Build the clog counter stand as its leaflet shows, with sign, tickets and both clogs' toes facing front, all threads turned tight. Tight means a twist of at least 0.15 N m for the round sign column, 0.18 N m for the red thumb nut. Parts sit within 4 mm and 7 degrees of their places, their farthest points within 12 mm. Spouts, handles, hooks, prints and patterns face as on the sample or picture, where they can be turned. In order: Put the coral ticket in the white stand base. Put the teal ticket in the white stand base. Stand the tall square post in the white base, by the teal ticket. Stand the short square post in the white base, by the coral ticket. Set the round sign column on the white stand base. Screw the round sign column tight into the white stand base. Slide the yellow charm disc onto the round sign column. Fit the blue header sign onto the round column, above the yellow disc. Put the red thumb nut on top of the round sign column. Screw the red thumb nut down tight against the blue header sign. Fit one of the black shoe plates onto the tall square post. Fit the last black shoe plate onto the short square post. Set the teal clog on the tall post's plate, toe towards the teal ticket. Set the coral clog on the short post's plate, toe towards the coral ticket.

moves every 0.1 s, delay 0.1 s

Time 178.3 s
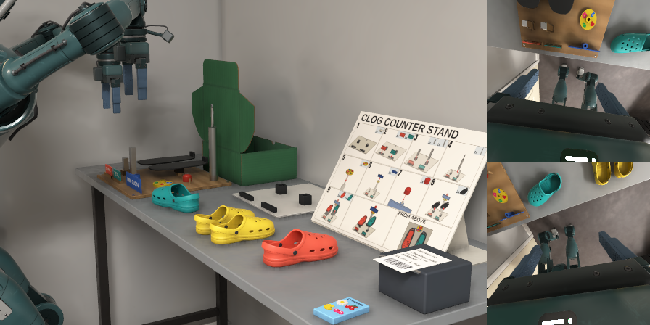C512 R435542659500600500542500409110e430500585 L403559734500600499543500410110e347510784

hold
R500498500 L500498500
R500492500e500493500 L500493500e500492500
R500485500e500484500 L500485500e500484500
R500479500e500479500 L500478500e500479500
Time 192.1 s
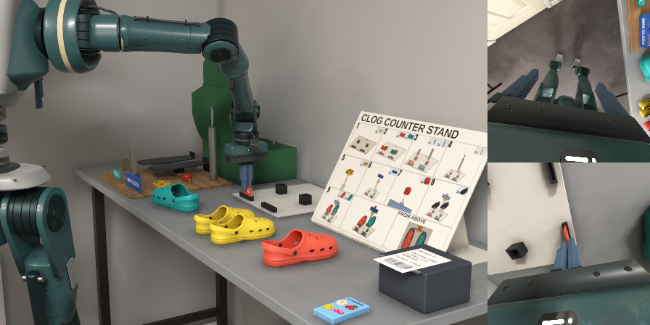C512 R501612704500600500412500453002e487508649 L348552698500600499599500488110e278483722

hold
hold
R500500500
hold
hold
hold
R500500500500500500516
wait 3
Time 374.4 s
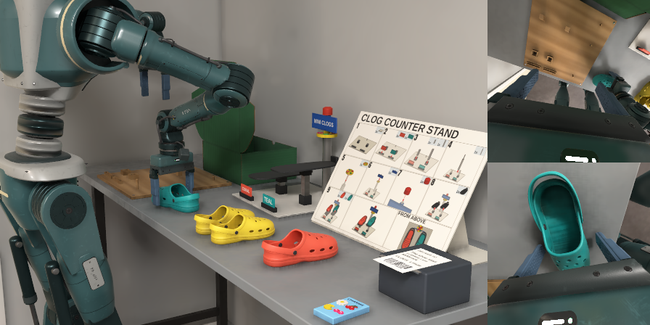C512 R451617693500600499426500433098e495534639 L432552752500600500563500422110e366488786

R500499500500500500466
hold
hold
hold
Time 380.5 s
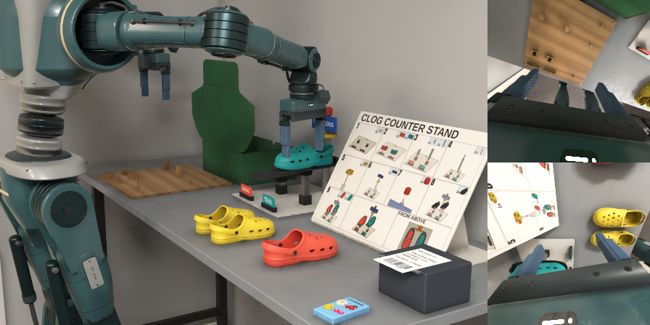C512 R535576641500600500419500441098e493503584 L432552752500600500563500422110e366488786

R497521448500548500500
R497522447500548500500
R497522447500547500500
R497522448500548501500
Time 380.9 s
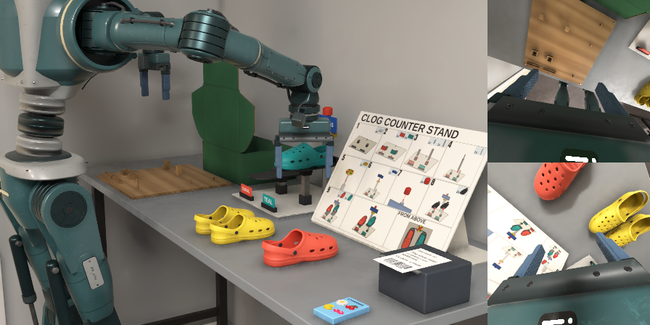C512 R534585618500600500400500508098e484504571 L432552752500600500563500422110e366488786

R497522448500547501500
R498521450500545500500
R498519454500541500500e487501490
R498515464499532500500e491502493
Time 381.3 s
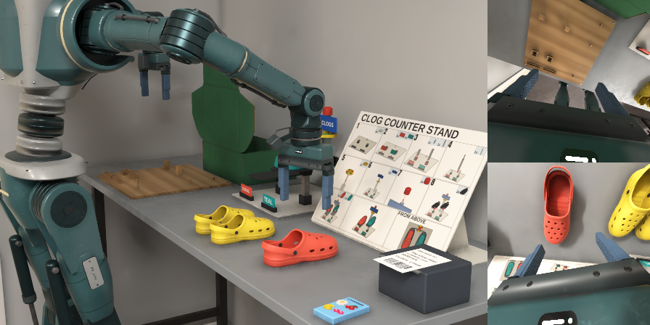C512 R533594596500600500428500569098e476504563 L432552752500600500563500422110e366488786

R498511475499523500500e494501496
R499505488500512500500e497500499
Re499500500
hold
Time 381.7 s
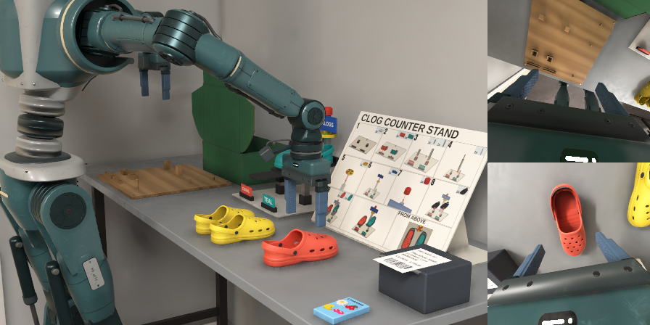C512 R532598587500600500451500587098e474504561 L432552752500600500563500422110e366488786

R500500500
R500501501
R500506503
R500512505500499500500
R500520504
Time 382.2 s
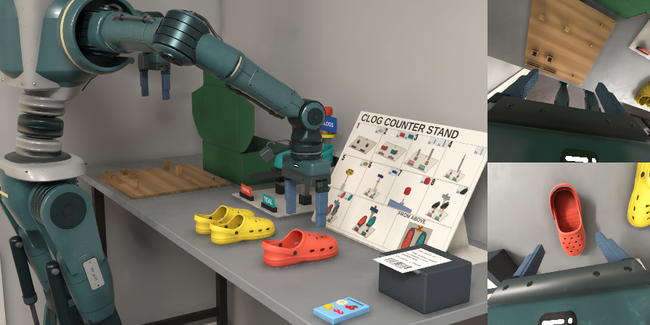C512 R532599587500600500450500587098e474504562 L432552752500600500563500422110e366488786

R500526503
R500529502
R500528500
R500523500
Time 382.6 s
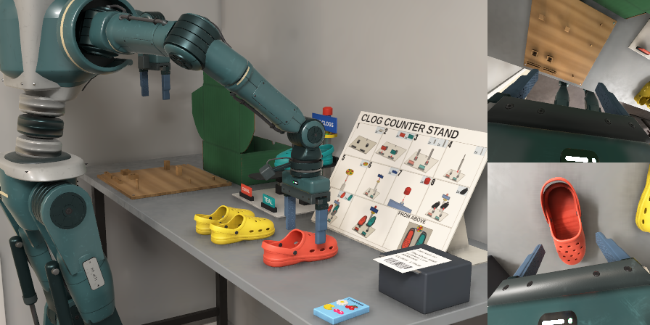C512 R532609589500600500449500586098e479507566 L432552752500600500563500422110e366488786

R500517500
R500508500
R500502500
hold
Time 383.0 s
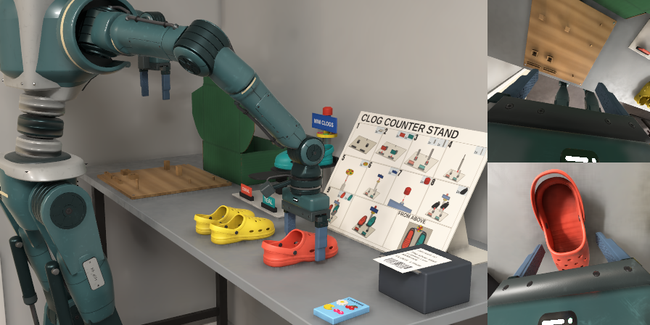C512 R532617589500600500449500586098e482509570 L432552752500600500563500422110e366488786

hold
R500500500500500500466
Re502497501
hold
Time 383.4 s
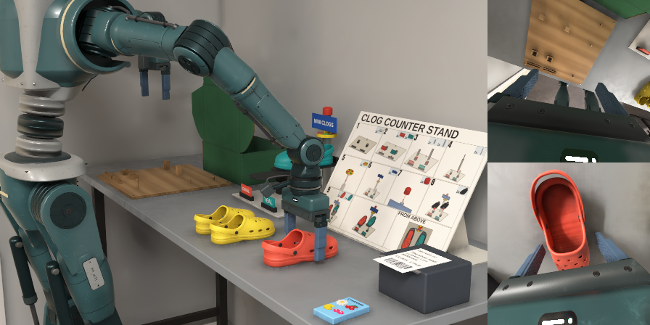C512 R532617589500600500449500586091e482509570 L432552752500600500563500422110e366488786

hold
hold
hold
hold
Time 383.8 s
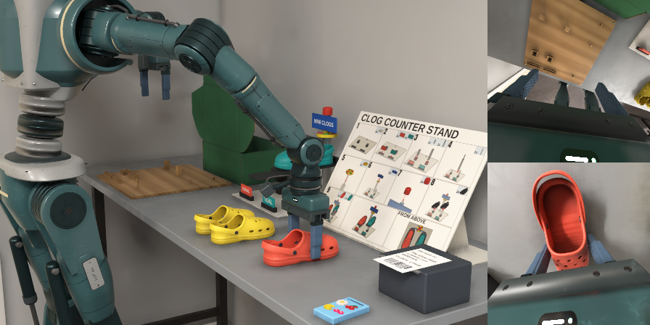C512 R532617589500600500449500586067e483509570 L432552752500600500563500422110e366488786

hold
R499487504500497500497
R497472511500492500497
R493461525500482500500
R489457539500472500500
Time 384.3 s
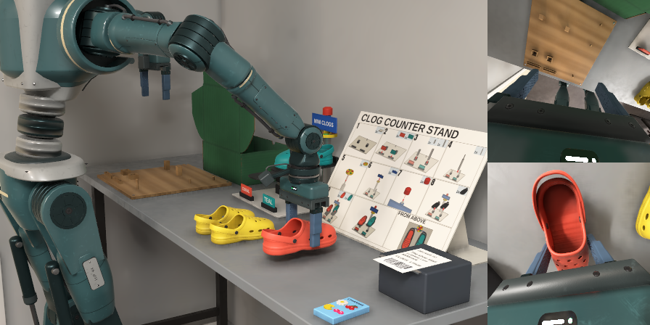C512 R531609592500600500442500582067e480507567 L432552752500600500563500422110e366488786

R487458550499465500500
R485462555499461500500
R484466559500458500500
R483468560500457501500
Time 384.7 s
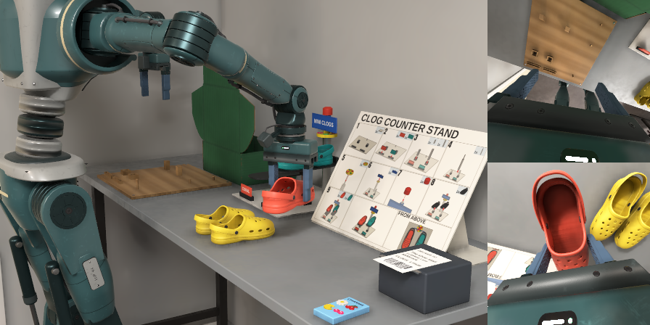C512 R525592614501600499409501540067e478505565 L432552752500600500563500422110e366488786

R483469560500457501500
R483469560500457500497e524496525
R484468560500457500497e526494530
R484469560500457500497e526492535
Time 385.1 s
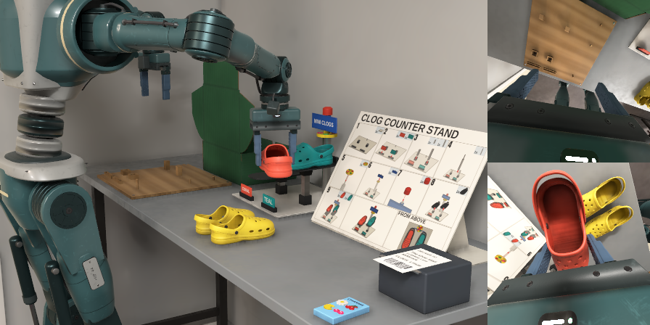C512 R518578640501600499403500477067e486504573 L432552752500600500563500422110e366488786

R483475562500456501497e526491542
R483481564500454501497e527492551
R489490566500453500497e524493556
R497497568501452500497
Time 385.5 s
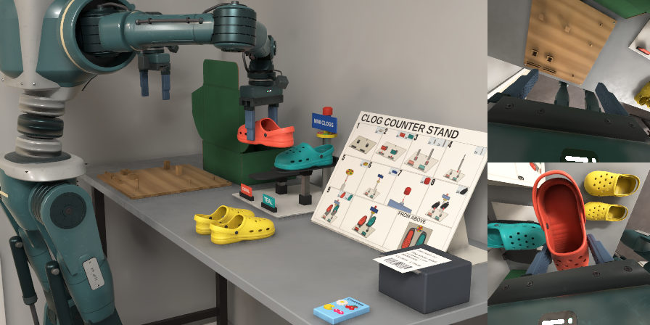C512 R510568667500600499439499421067e497501591 L432552752500600500563500422110e366488786

R509500568501453500497
R519500567500454500497
R523505564500456500500
R523513560501459500500
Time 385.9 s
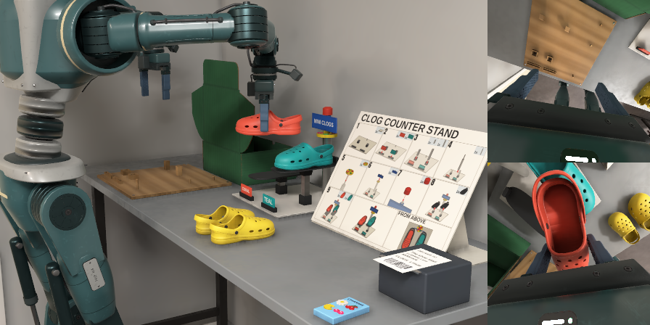C512 R514568696500600499504499400067e503500620 L432552752500600500563500422110e366488786

R518534544501470500500
R512552527501481499500
R508552515501489499500
R506540509501493499500
